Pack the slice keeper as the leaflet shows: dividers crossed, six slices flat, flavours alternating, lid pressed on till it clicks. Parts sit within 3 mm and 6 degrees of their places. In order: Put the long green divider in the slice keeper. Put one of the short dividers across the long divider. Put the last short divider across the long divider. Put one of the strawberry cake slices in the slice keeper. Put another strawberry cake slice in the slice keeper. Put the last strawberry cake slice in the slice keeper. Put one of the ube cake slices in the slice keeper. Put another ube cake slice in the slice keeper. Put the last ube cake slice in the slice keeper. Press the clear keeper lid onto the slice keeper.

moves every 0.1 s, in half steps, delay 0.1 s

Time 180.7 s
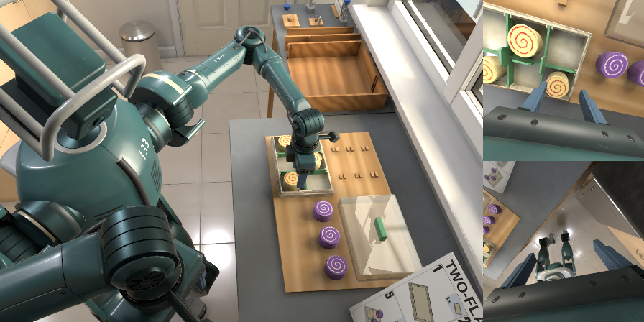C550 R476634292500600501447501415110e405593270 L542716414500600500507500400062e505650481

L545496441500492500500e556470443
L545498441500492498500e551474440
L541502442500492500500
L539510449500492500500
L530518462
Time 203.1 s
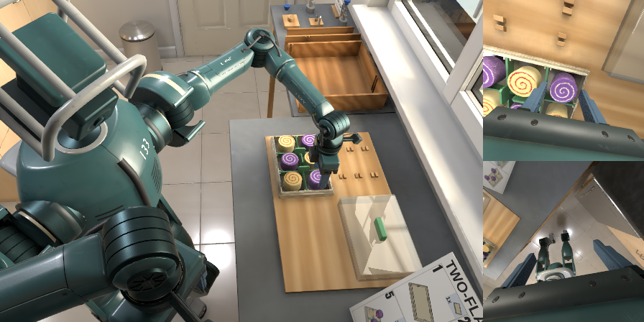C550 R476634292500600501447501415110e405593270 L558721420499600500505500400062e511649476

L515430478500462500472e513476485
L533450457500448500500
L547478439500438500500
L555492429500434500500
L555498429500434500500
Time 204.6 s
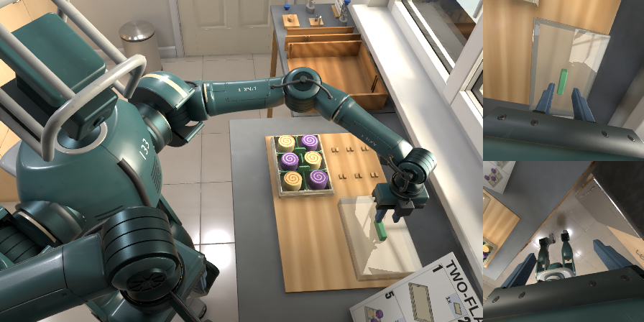C550 R476634292500600501447501415110e405593270 L592710373500600499600500503034e535642422

hold
hold
hold
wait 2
L494530499500498500500
L489558499
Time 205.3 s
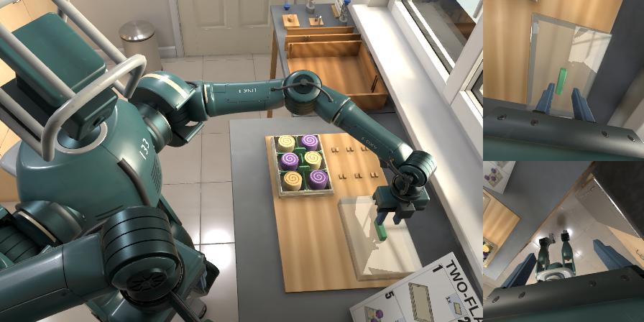C550 R476634292500600501447501415110e405593270 L592711373500600499600500504034e535643421

L492554500
L498530500500498500500
L498514500
hold
L500500500
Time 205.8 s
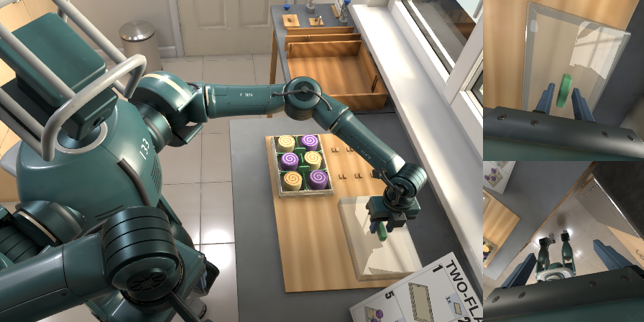C550 R476634292500600501447501415110e405593270 L591721373500600499600500506034e535647421

L500500500500500500466
L500500500
hold
hold
hold
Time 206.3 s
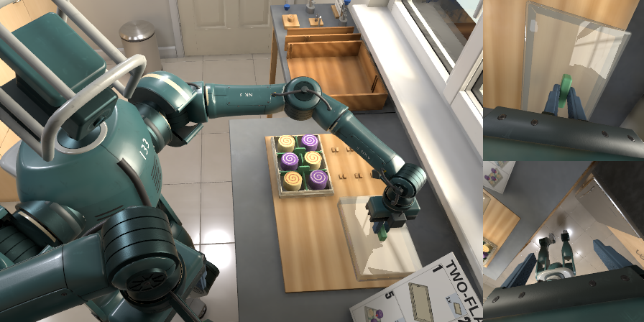C550 R476634292500600501447501415110e405593270 L591722373500600499600500506016e535647421

hold
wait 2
L500476500
L500448500
L497418505
L487406515
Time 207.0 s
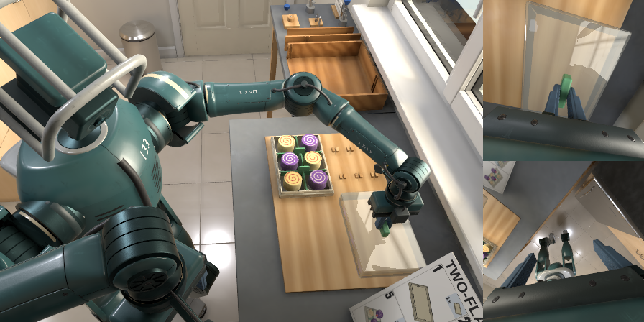C550 R476634292500600501447501415110e405593270 L591716373500600499600500506015e535645422

L468430547
L449468576e478468604
L440492591
L436500592
L436502592500498502500
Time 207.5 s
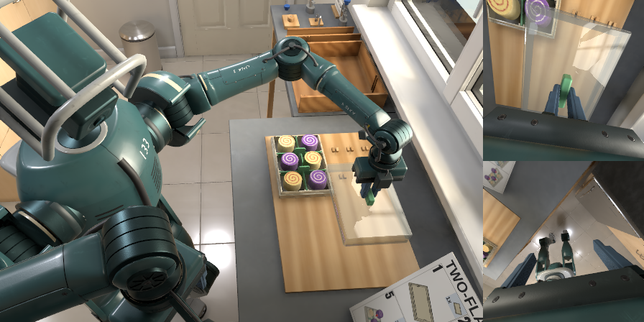C550 R476634292500600501447501415110e405593270 L579701390501600499600499506015e530635444

L436502592
L437502594
L437502594
L436502592
L438502591
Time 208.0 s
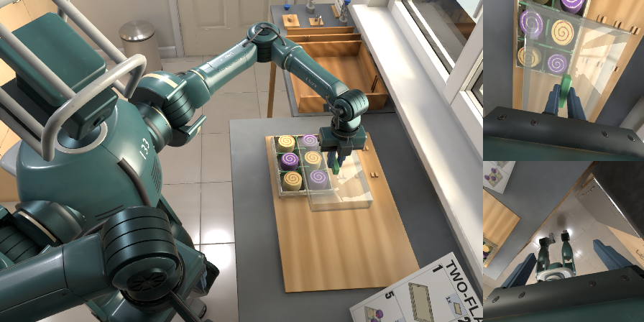C550 R476634292500600501447501415110e405593270 L562701416501600499600499506015e514642472

L438502591500498502500
L439508587
L456522564500500502500e436552534
L476534537
L490528517
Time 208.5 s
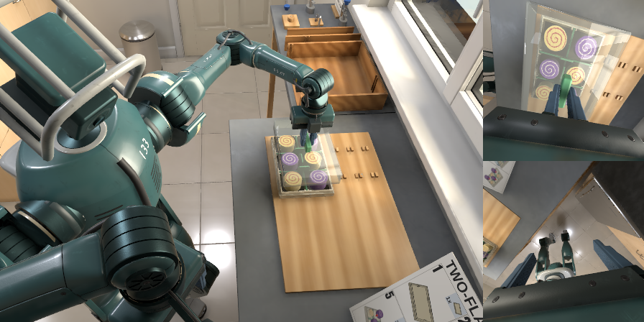C550 R476634292500600501447501415110e405593270 L547704437501600499600499507015e493657488

L496516507
hold
hold
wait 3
L502520500500502500500
L502538500
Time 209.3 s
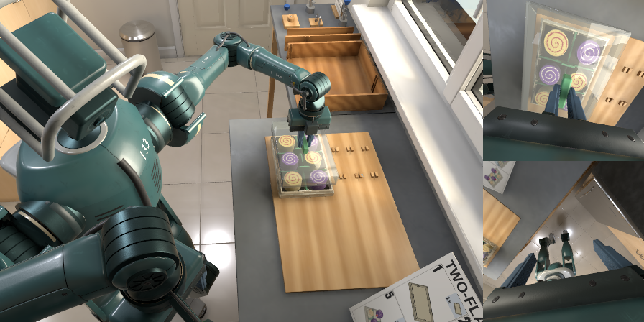C550 R476634292500600501447501415110e405593270 L547708439501600499600499507015e491659489

L500534500500502500500
L500524500
L498520500
L498516500
L500510502
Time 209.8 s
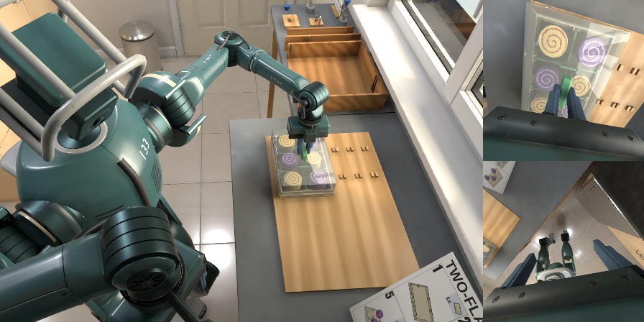C550 R476634292500600501447501415110e405593270 L547716438501600499600499506015e490659490

hold
hold
L500510502
L500514502
L500520502
L501522504
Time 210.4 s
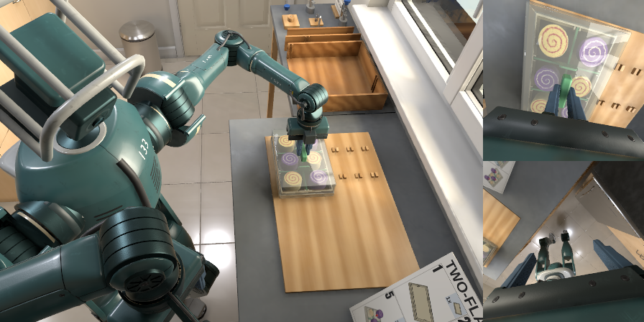C550 R476634292501600501447501415110e405593270 L547716438501600499600499506015e491658489

L501524504
L501520504
L501508504
L501494504
L501490504
